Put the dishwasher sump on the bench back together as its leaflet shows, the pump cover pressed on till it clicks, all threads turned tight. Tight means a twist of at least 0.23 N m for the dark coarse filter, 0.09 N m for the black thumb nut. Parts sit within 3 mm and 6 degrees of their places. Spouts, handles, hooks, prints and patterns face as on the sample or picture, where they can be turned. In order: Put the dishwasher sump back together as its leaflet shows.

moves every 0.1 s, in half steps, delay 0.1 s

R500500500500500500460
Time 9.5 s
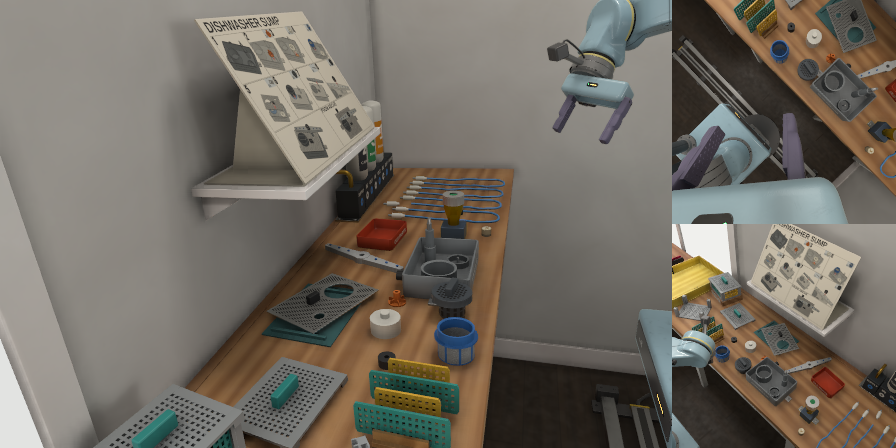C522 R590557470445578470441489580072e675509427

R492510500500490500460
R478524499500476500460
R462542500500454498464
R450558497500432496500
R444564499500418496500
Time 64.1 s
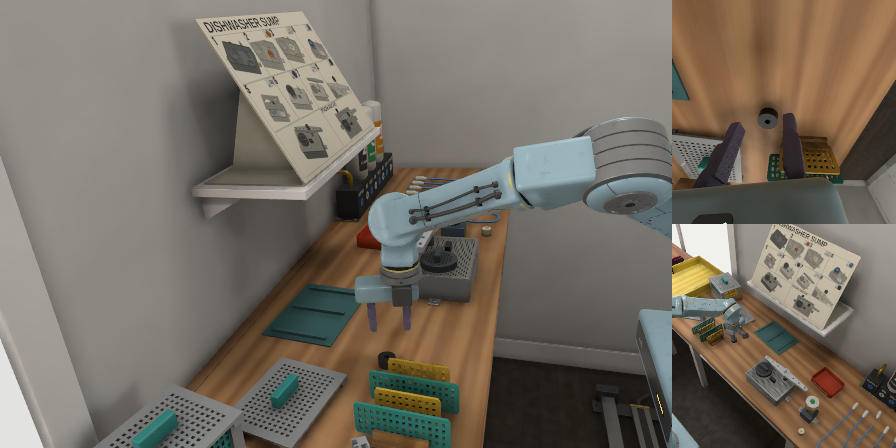C522 R515634439500600501600500492047e582554400

R490510473
R496504492
hold
hold
R498512500
R494524500
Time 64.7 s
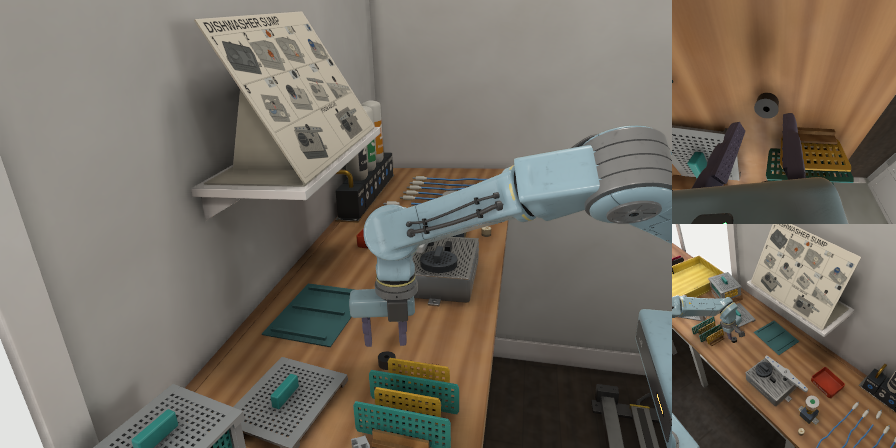C522 R514635435499600500600501492047e581556399

R494532498500498498500
R496534498
R498532498500500500500
R498526500500500500488
R496512502
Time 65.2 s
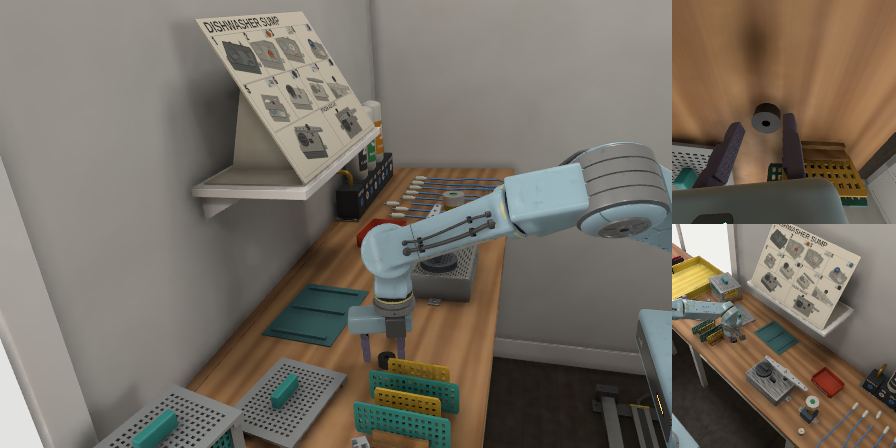C522 R513644434500600500600500493047e579561398

R494504502
hold
R498500500
R498500500500500500488
R500500500
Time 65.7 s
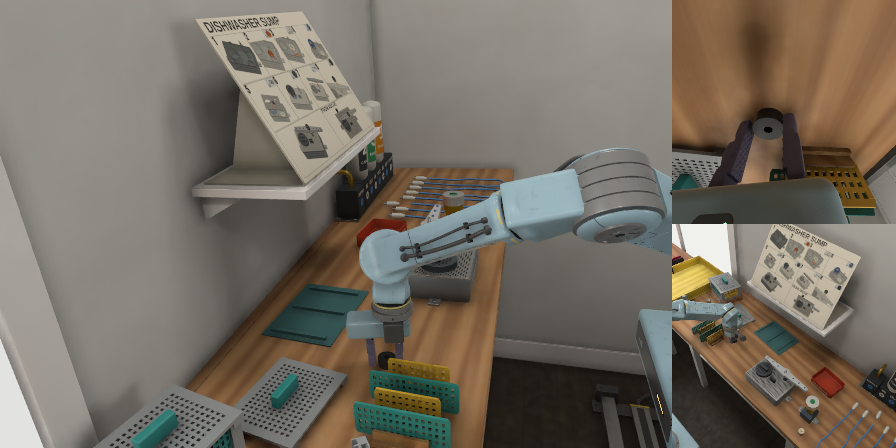C522 R512645435500600500600500493033e578562399

hold
hold
hold
R500500500500500500490
hold
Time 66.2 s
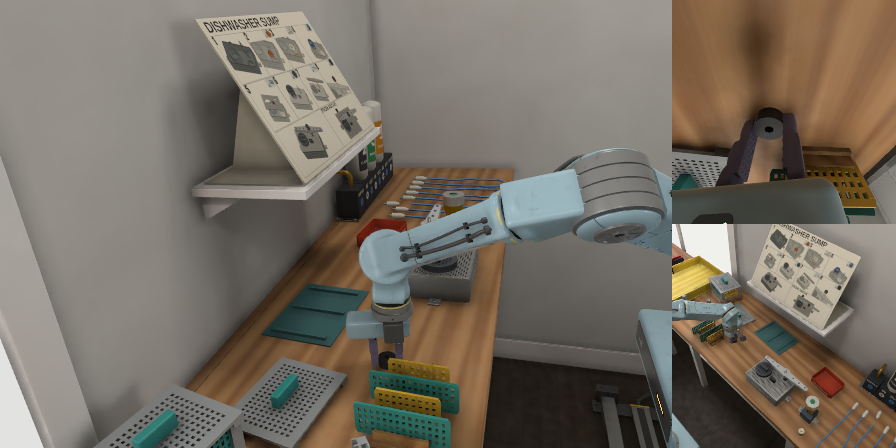C522 R512645435500600500600500493029e578561399

hold
R500480500
R502460506
R510450531
R521450557
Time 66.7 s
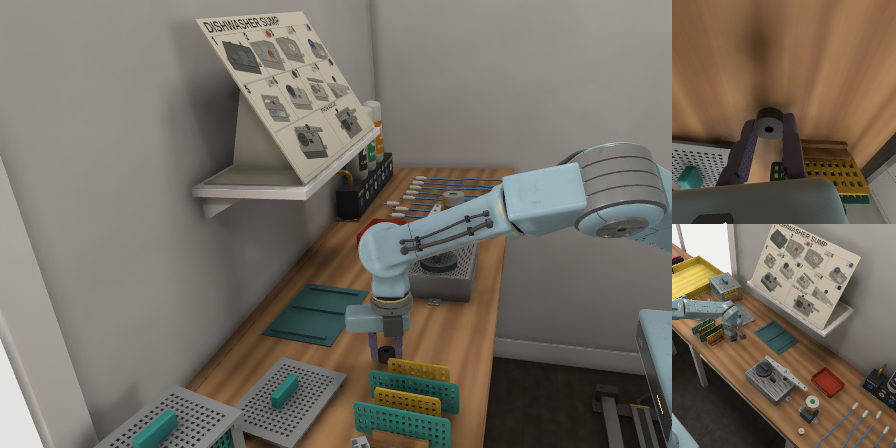C522 R512639436500600500600500493029e580557400

R529450580
R533450590
R534450598500498500500
R536452598500494500500
R536454596500486500500
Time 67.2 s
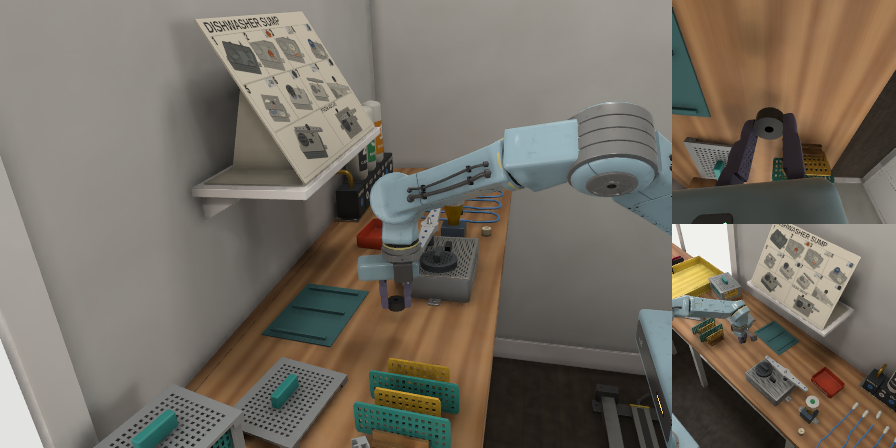C522 R521625459500600500600500494029e582547413

R536458596500478498500
R536460600500474498500e503480554
R536464598500472500500
R538468600500470500500
R540472602500470500500
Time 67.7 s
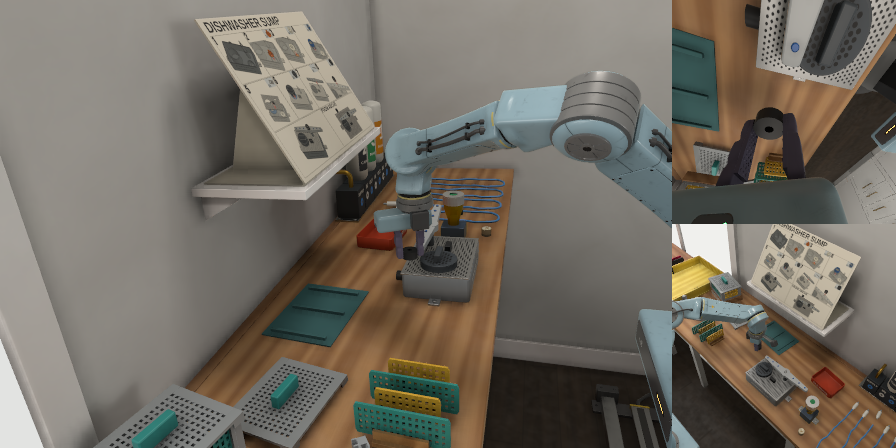C522 R531614486500600500599500517029e583541429

R538478604502472500500
R538484604502474500500
R538492604500476500500
R536498600500482500500
R527504580500490500500
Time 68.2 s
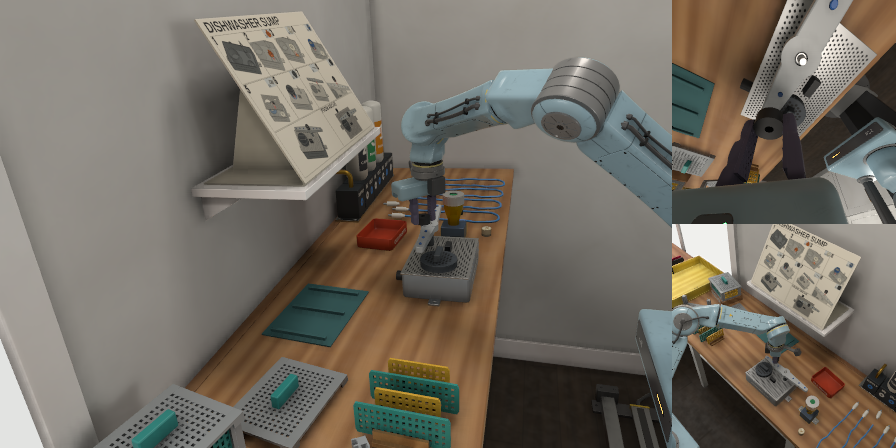C522 R542610515500600501591500541029e584540448

R517508553
R508506527
hold
hold
hold
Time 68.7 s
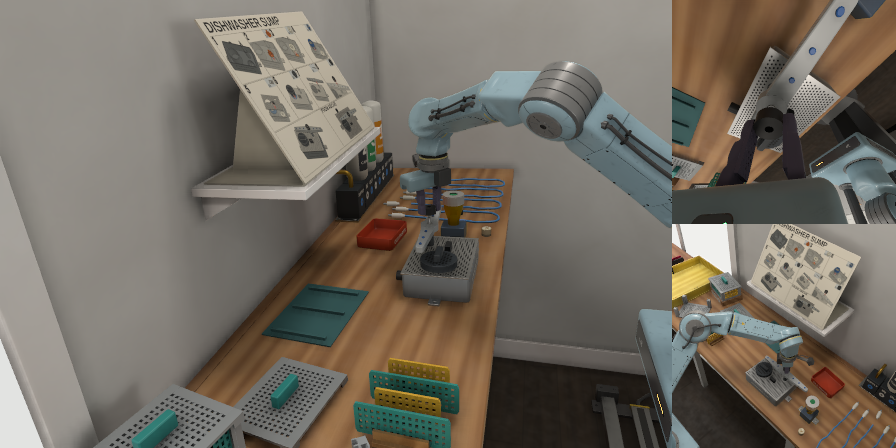C522 R545611525499600501590500543029e583542454

R498512496
R498522494
R498522496
R500516498500504500500
R500512498500522500500
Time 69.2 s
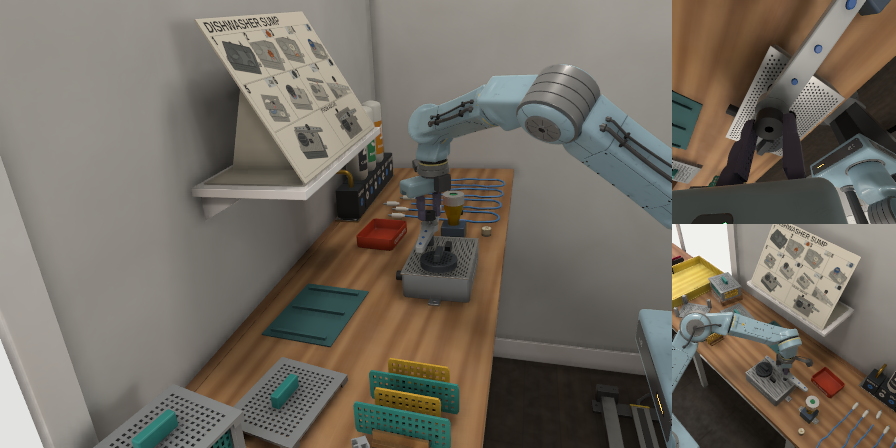C522 R545615524500600501590500543029e582543453

R500504494500546500500e487512485
R499502490502572500500
R499502486502590500500
R495502486502598500500
R495502488502598498500
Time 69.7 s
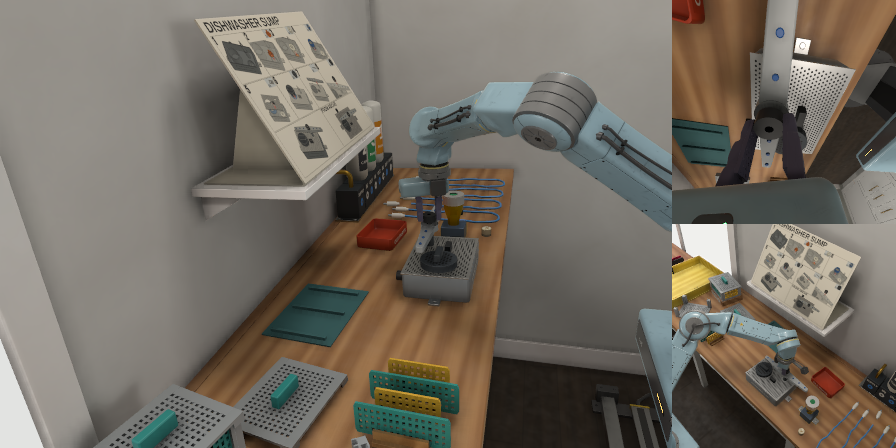C522 R545615522500600501599500484029e579546449

R493502488502598500500
R491502489502596500500
R488500491502594498500
R488500493502594498500
R486500495502592498500e484522491
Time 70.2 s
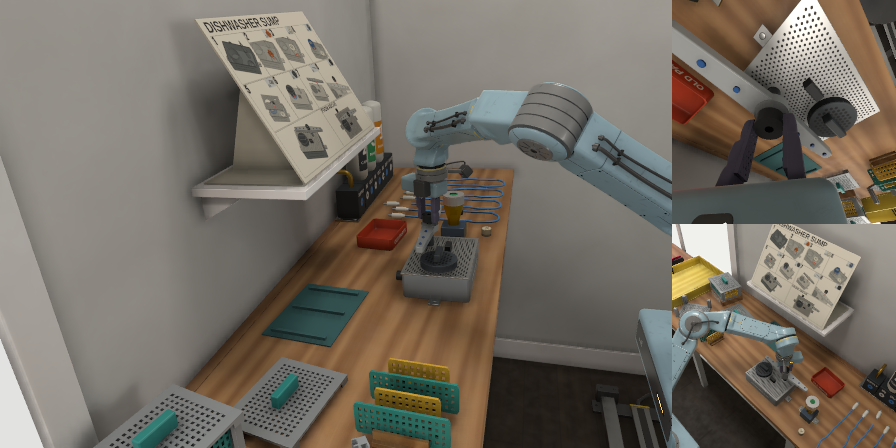C522 R543615520501600500548500412029e576549447

R488500495502584498500e481526489
R490500497502568498500e486520491
R492500498502544500500
R496500498502520500500
hold
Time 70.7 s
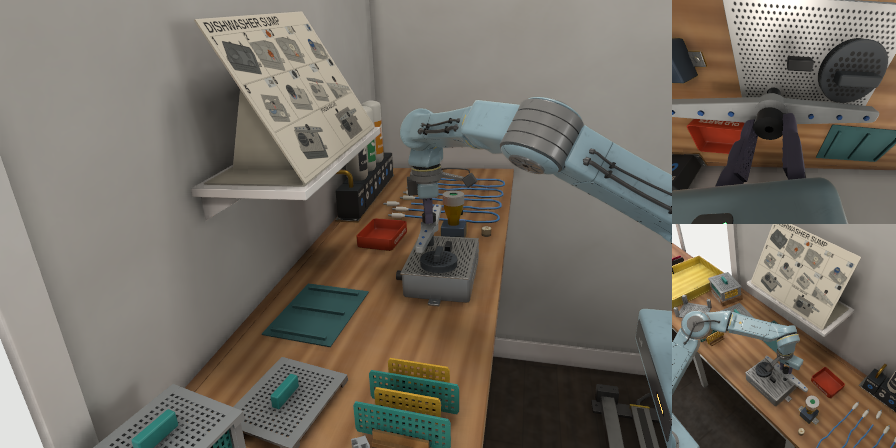C522 R541615520501600499489499401029e574553446

hold
R498500492502500498516
R501500488502496498500
R503500486500474500500
R508500496500452500500
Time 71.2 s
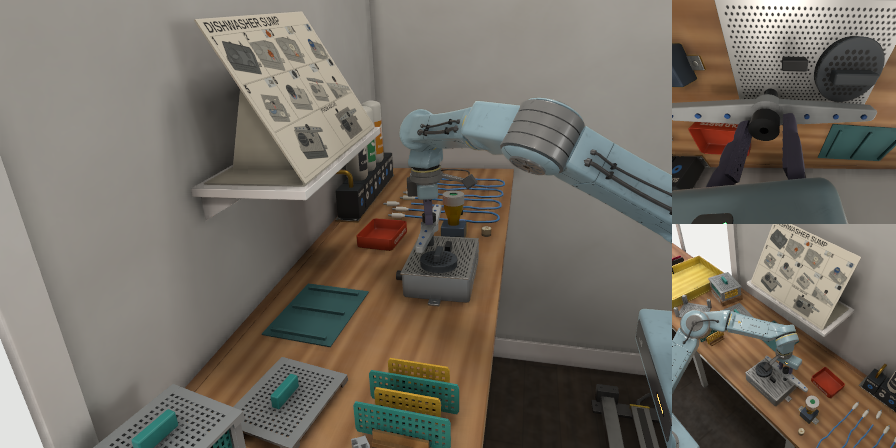C522 R541616518501600500496500400045e574552444

R514500503500432500500e512482501
R516500503500418500500e516480503
R518498507500412500500
R514500509500406500500
R514500509498406500500
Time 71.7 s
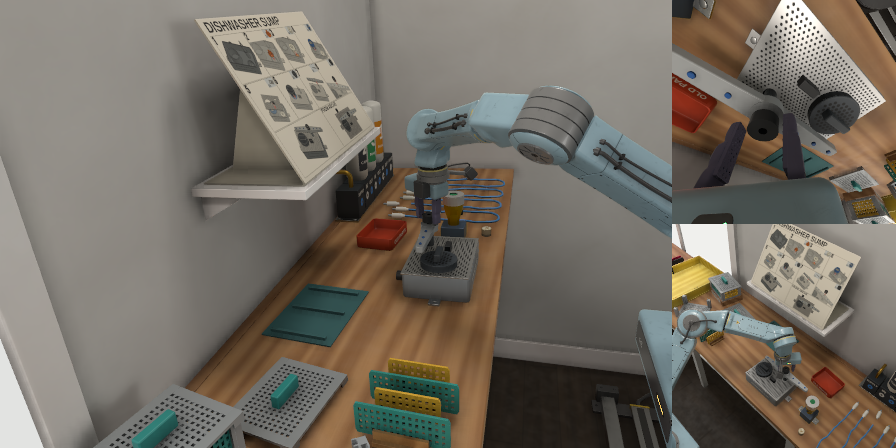C522 R545615519501600501566500425045e577548445

R511500513498406498500
R507500514500406500500
R503500516500406500500
R503500516498404500500
R499500518498402500500
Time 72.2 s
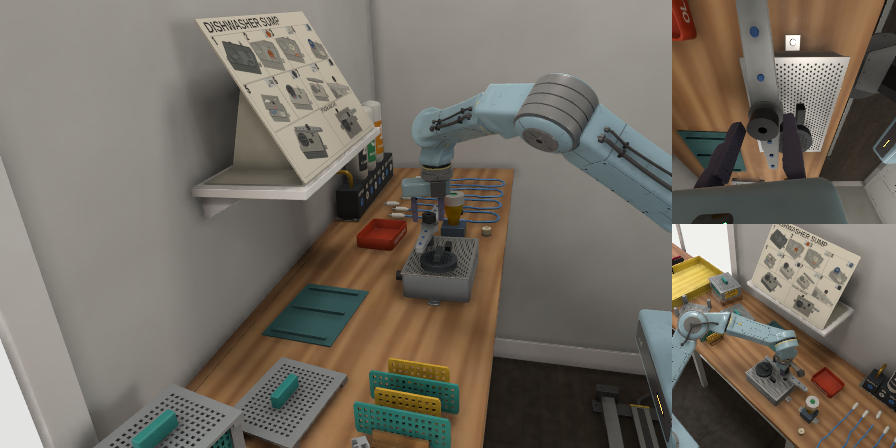C522 R547616523500600501600500505045e580545450

R497500518498398500500e505496522
R491500518500398500500
R487500515500396500500
R487500513498394500500
R483500511498392500500
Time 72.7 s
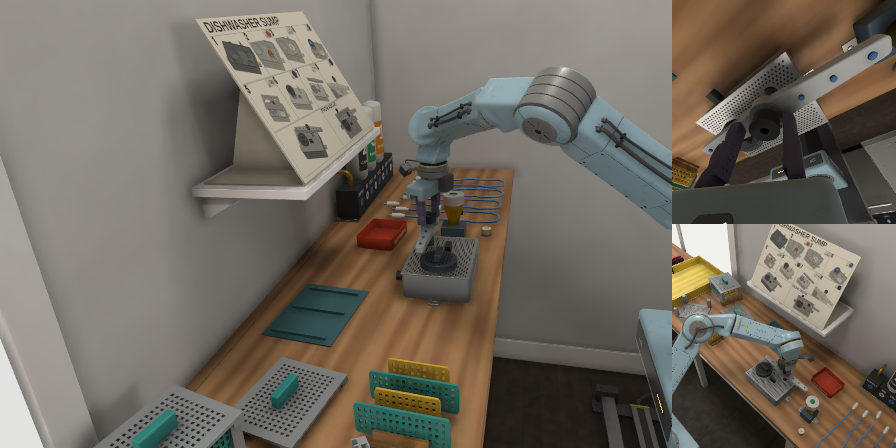C522 R544615527499600501551500586045e582544457

R480500507498392500500
R480500501498392498500
R480500499498390498500
R480500493498388500500
R481500489498388500500
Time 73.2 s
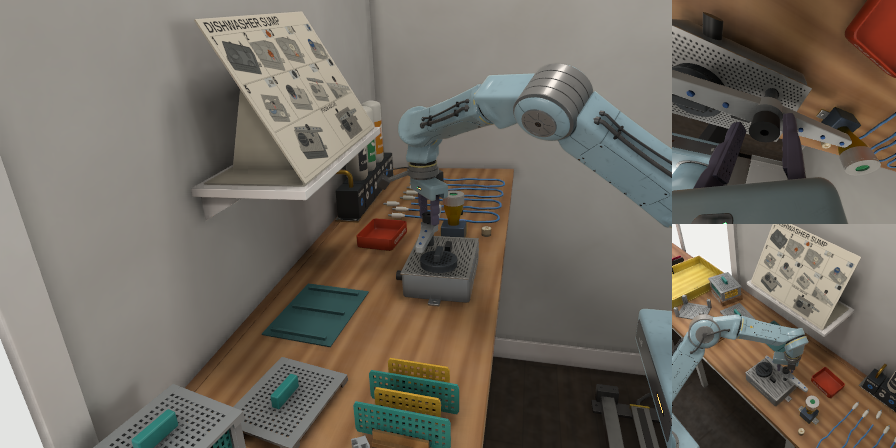C522 R539615528499600499451501587045e584543463

R483500485498388500500
R487502485500394500500
R493500486500412500500
R497500488498436500492
R504500494498464500500
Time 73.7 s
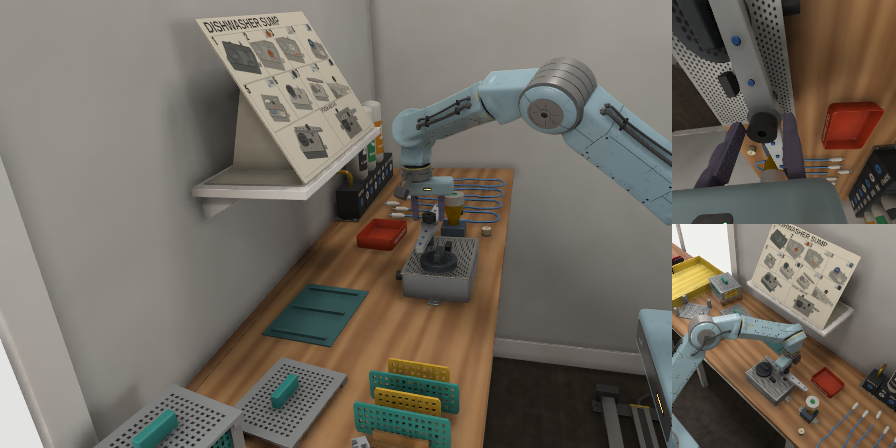C522 R536615524500600498402500518045e587541465

R510500497500488500477
R508500498
R500500498
R496500500
hold
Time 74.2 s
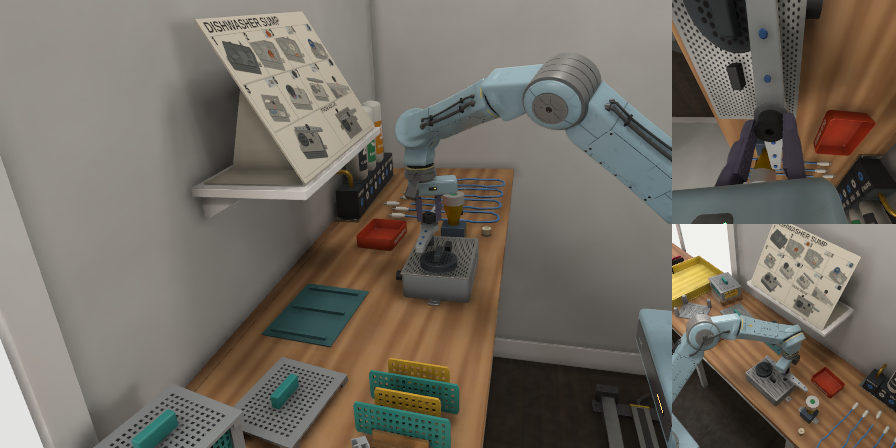C522 R538616523500600498401500512029e588540464

hold
R498500502500524500490
R498500506502552500500
R502500508502578500500
R503500510502598500500
R508500508502606500500
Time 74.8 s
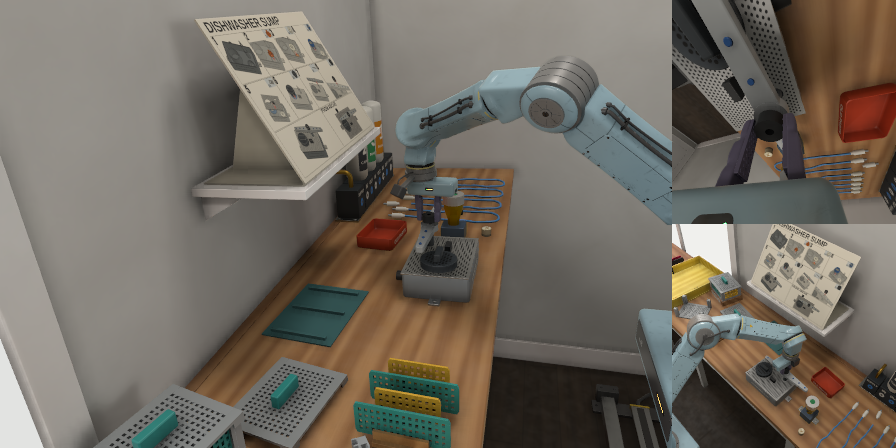C522 R539616525500600498421501562029e586541463

R510500507502608500500
R512500505504606500500
R514500501504608500500
R514500497504608500500
R514500495504606500500
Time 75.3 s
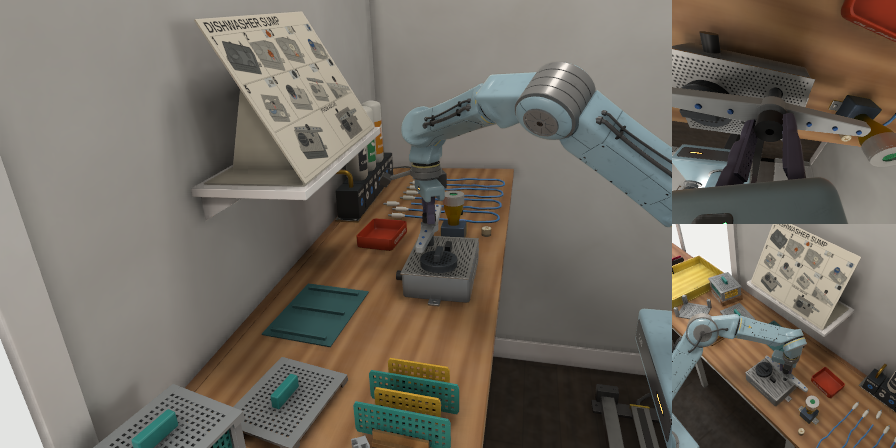C522 R542616527498600499512501599029e583543459

R515500491502606500500
R513500489502604498500
R511500487502602498500e484512467
R509500484502602498500e480518463
R505498482502600498500
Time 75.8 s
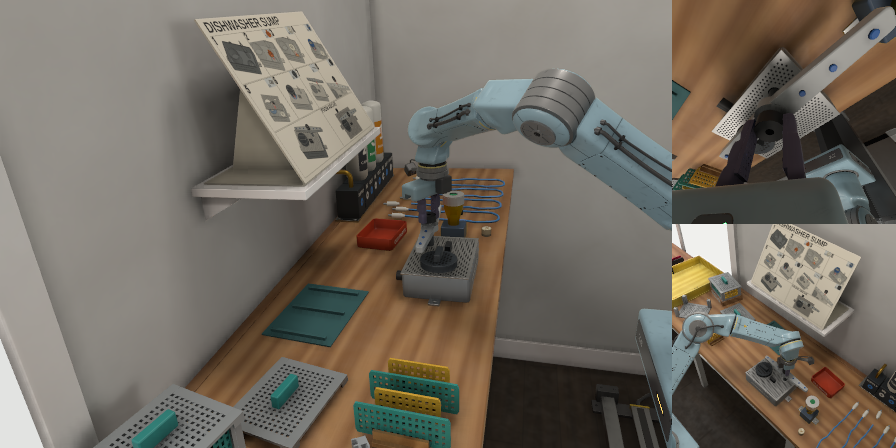C522 R545616525499600500590501544029e580546453

R503498482502600498500
R499498482502596498500
R497498484502596498500
R493498484502598498500
R491498485502596498500
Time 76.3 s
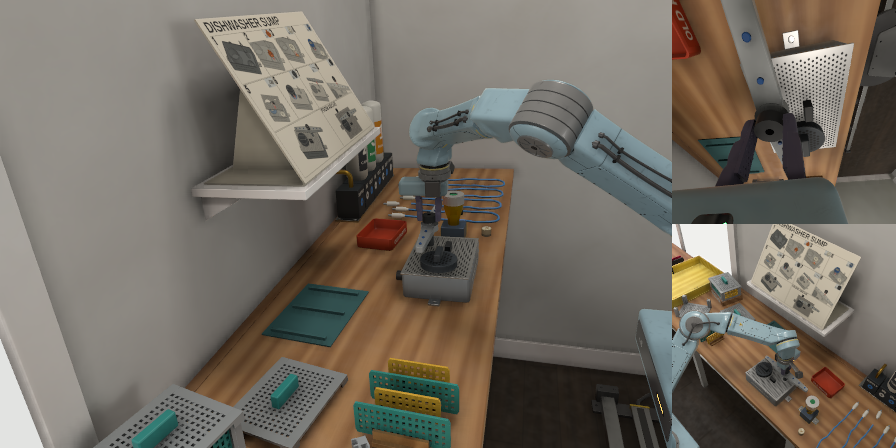C522 R545616522500600501588501453029e577548448

R489498487502592498500
R487498489502594498500
R486498493502594498500
R484498495502590500500e484520493
R486498497502580500500e484522495
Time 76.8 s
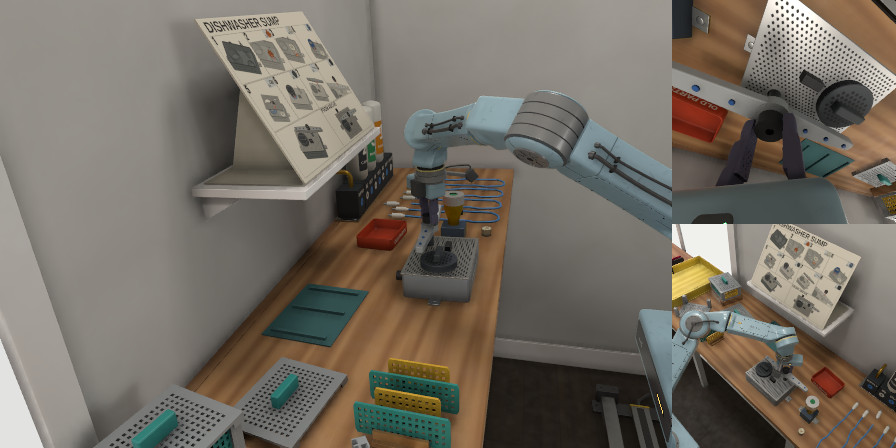C522 R543616520501600500519500402029e574552445

R488498499502564500500e490516497
R490498499502538500500
hold
hold
R494498494502498500516
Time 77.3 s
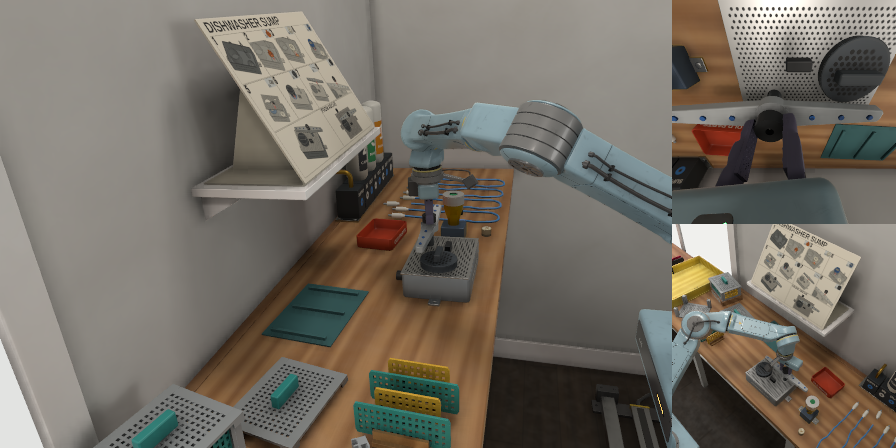C522 R541616520501600499488500401029e573554445

R495498488502494500500
R503498490500476498500
R510500499500452498500
R514502503500430500500e510484501
R514500501498418500500
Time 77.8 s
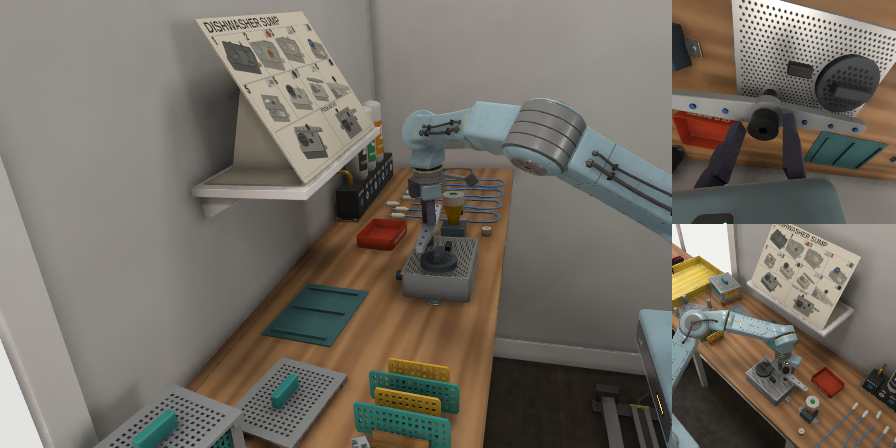C522 R542616518502600501522500402045e574552444

R516498505498412500500
R514500509500406500500
R513500511500406500500
R511500513498408500500
R509500515498406500500
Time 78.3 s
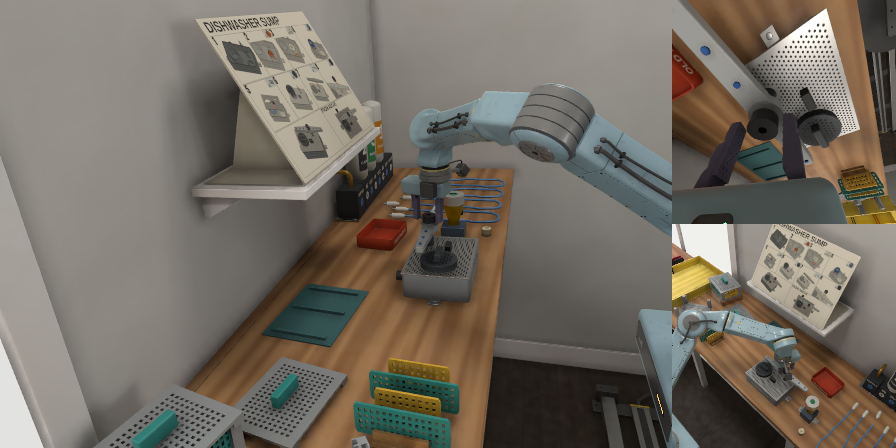C522 R546616520501600501588500453045e577548446

R505500516500404500500
R501500516500404500500
R497500518498402500500e505496522
R497500520498400500500
R493500516498398500500
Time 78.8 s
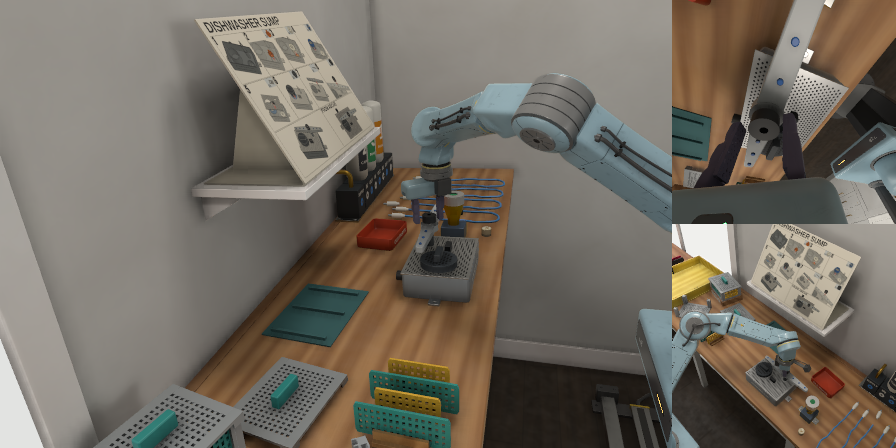C522 R546616525499600501591500542045e580545452

R489500515498396500500
R485500513500394500500
R481500509500394500500
R482500505498392498500
R480500503498392498500
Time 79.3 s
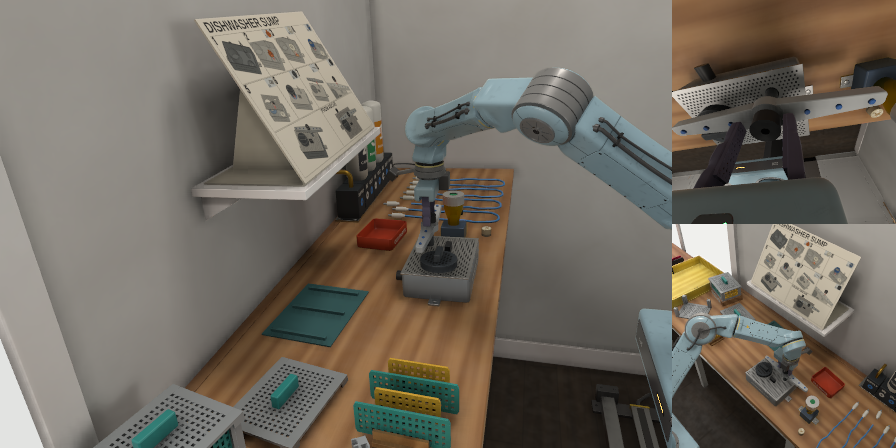C522 R542616528499600500512500599045e582544459

R478500499498390500500
R480500493498388500500
R480500491498386500500
R485500487498392500500e504498504
R487500483500394500500
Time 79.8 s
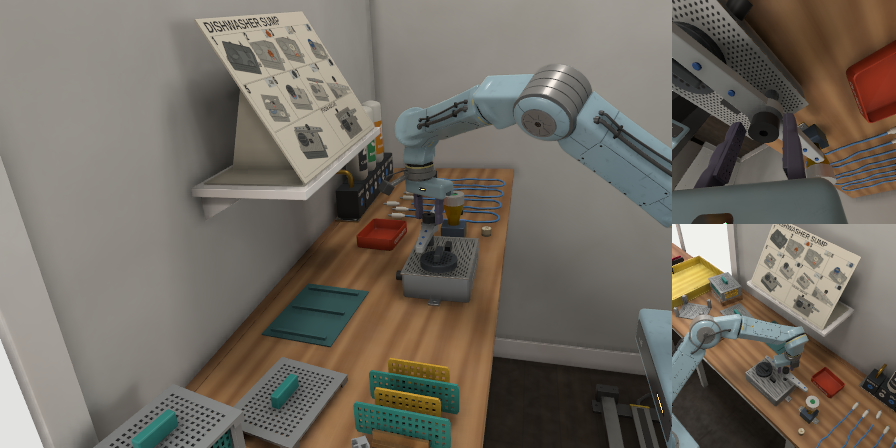C522 R537616526499600499420500559045e584544463

R491502483500412500500
R497500490498436500492
R504500494498464498500
R512500497500488500477
R510500497
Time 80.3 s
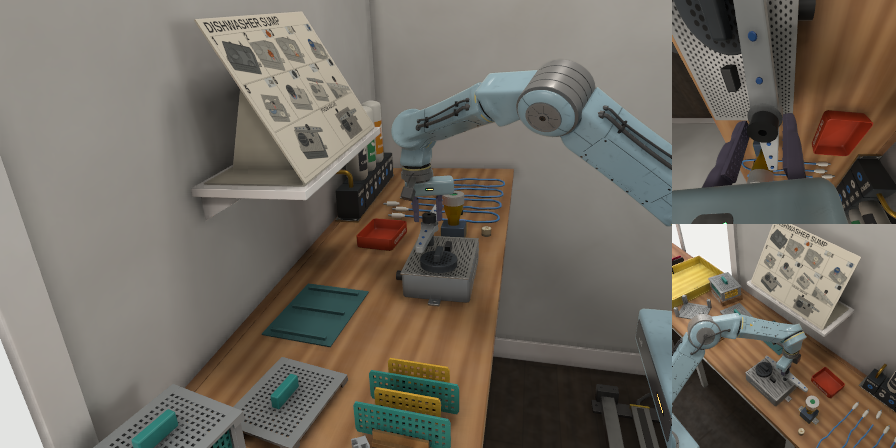C522 R537616523500600498401501512032e586541463

hold
hold
hold
hold
R496500502500524500490
R498500506502552500500
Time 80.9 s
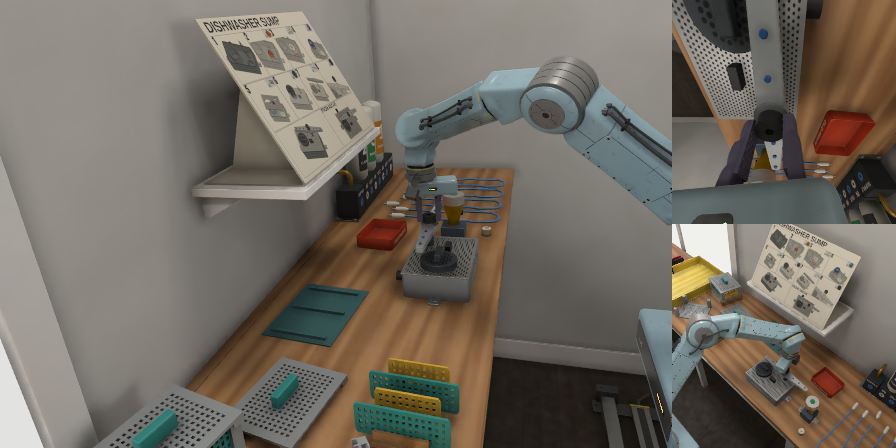C522 R538616523500600498401500514029e586541462

R502500508502578500500
R503500510502598500500
R508500508502608500500
R510500507502608500500
R512500505504608500500
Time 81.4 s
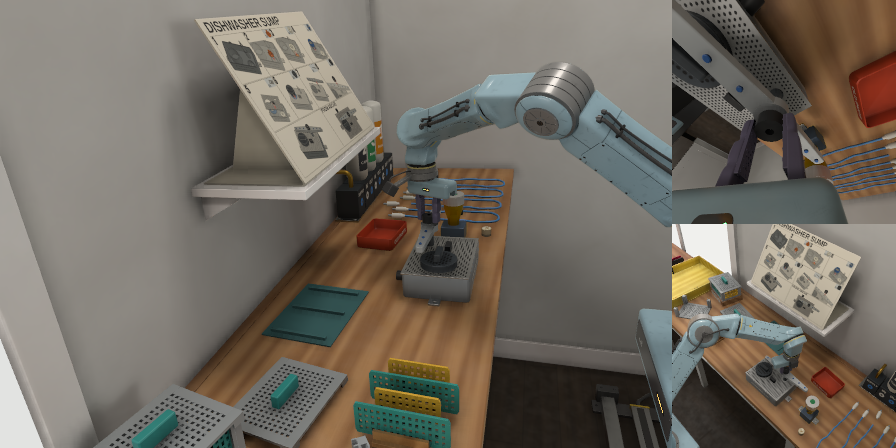C522 R539616526499600498444501583029e583544460

R514500501504606500500
R514500497502608500500
R514500495502610500500
R515500491504606498500
R513500489504604498500
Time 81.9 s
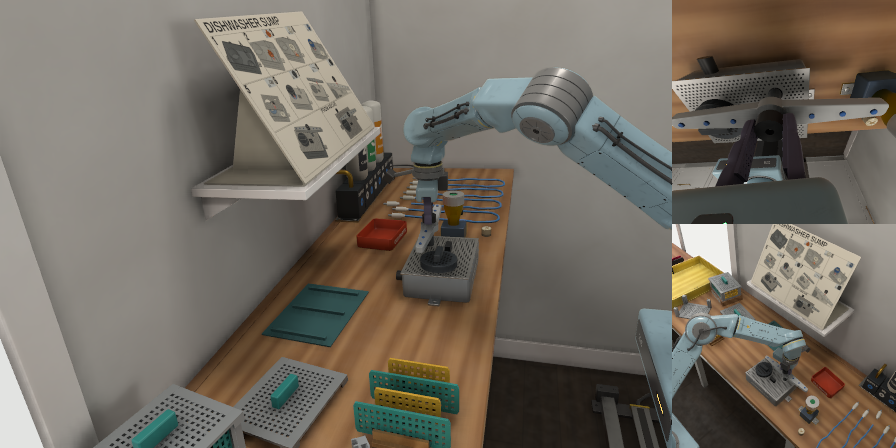C522 R543616527498600500542501591029e581545456

R511500487502602498500e484514467
R509500484502600498500e482518467
R505500482502600498500
R503500482502600498500
R499500482502598498500
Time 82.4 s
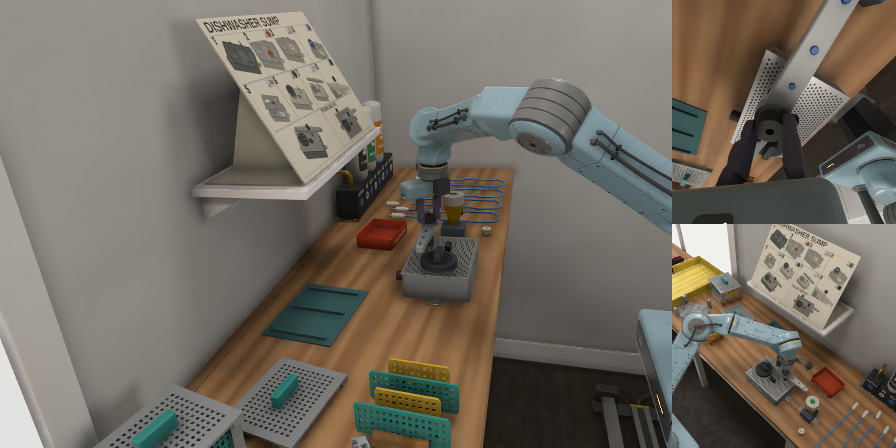C522 R545616524499600501599501517029e578548450

R497500482502596498500
R495498484502594498500
R491498485502592498500
R489498487502592498500
R487498489500592498500
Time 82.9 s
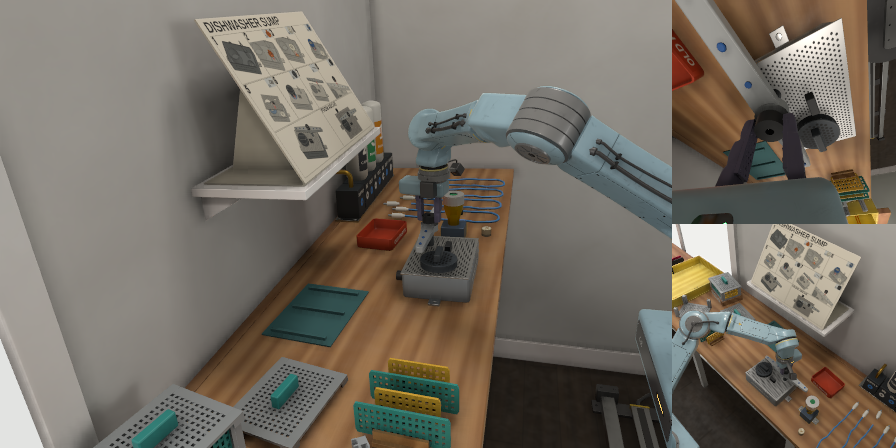C522 R545616521501600501574500433029e576550446

R486498491502594500500
R484498495502592500500e486520493
R486498497500582500500e484524495
R486498499502566500500
R490498499502542498500
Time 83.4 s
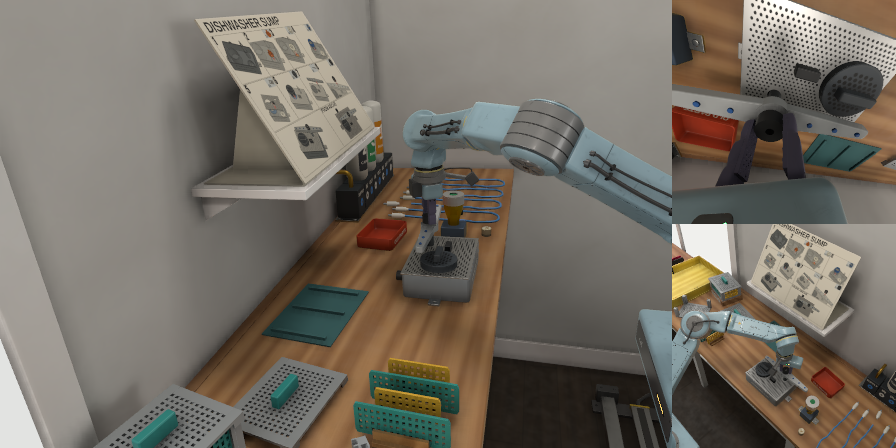C522 R542616520501600500501500400029e573555445

hold
hold
R494498494502500500516
R495498488502496500500
R501498488500474498500
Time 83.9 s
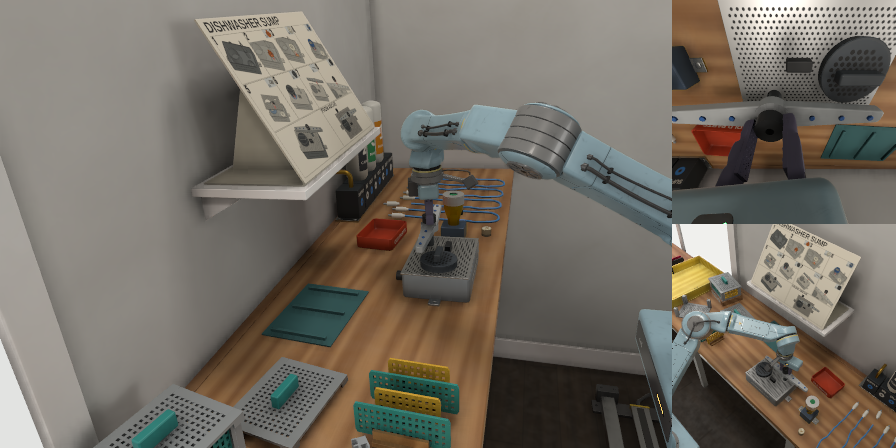C522 R541616519501600500488500401035e573554444

R510500499500452498500
R514502503500430500500e521468509
R516500503498412500500e527460514
R518498507498408500500
R514502507500406500500
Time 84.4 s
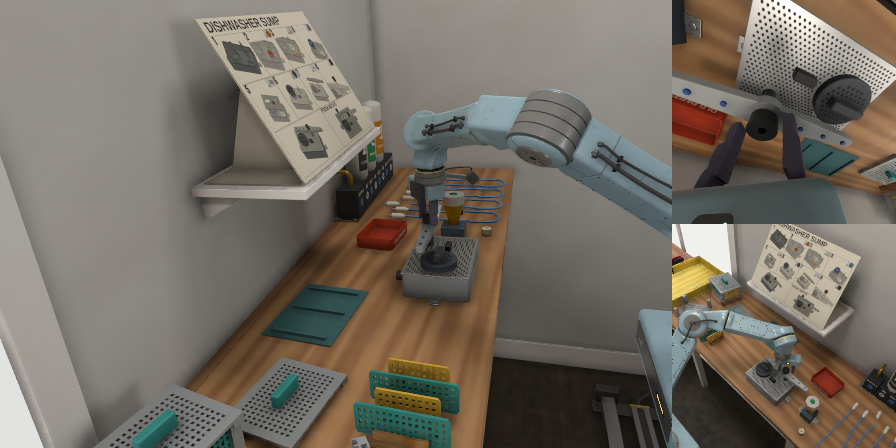C522 R544616519502600500546500411045e577548445

R514500509500406500500
R509498513498408500500
R507500516498406500500
R505500518500404500500
R503500516500404500500
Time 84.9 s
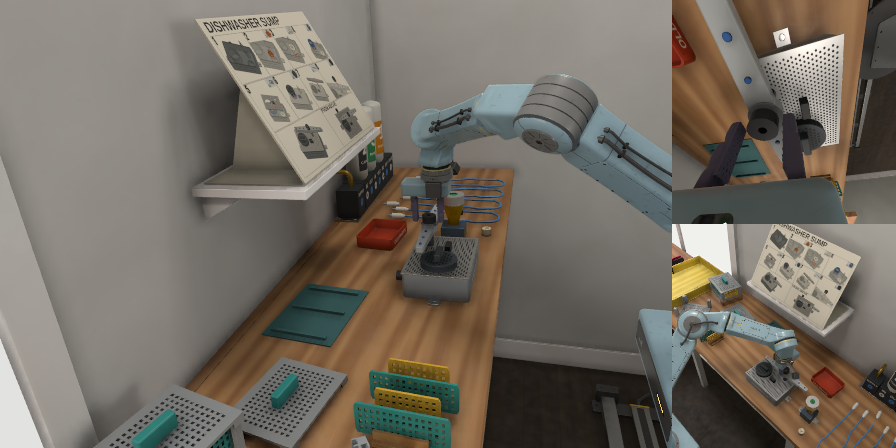C522 R547616522500600501598500480045e580545449

R499500518498402500500
R495500518498400500500
R491500518498396500500
R487500515498394500500
R485500513498394500500
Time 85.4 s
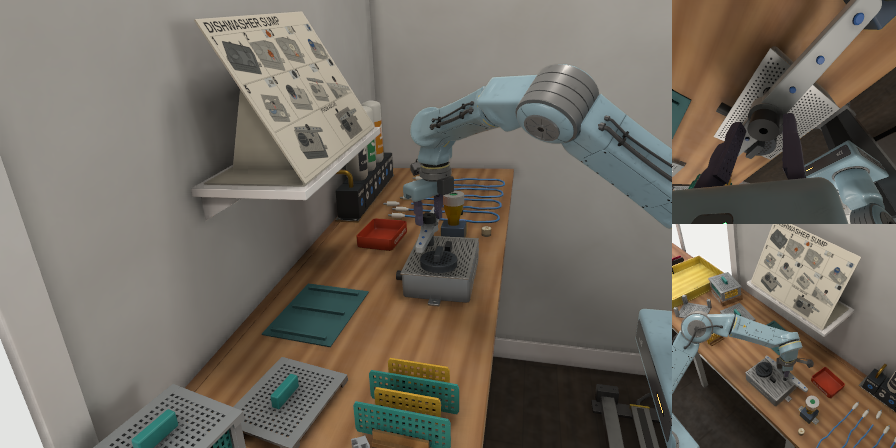C522 R545616526499600501573500569045e583543457

R481500509500392500500
R482500505500392500500
R480502501498392498500
R480500499498390498500e501504516
R480500493498388500500
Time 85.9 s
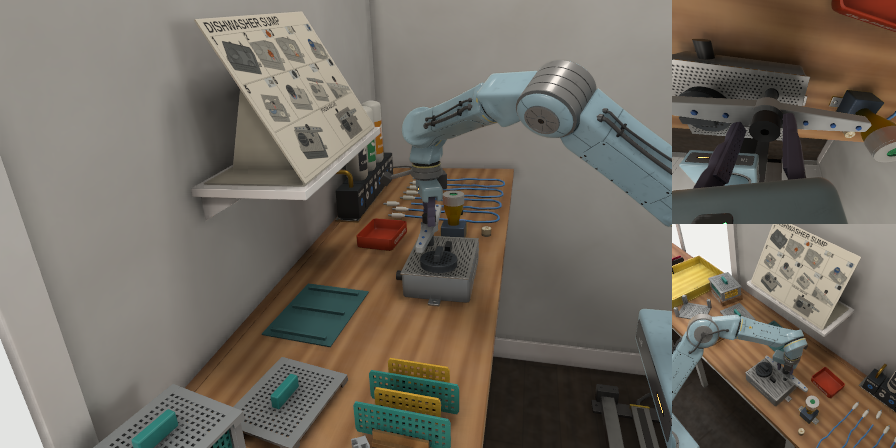C522 R540616528499600500479500598045e585543463

R481500489498388500500
R485500487498390500500
R487500483498394500500
R493500486500412500500
R497500490500440500492
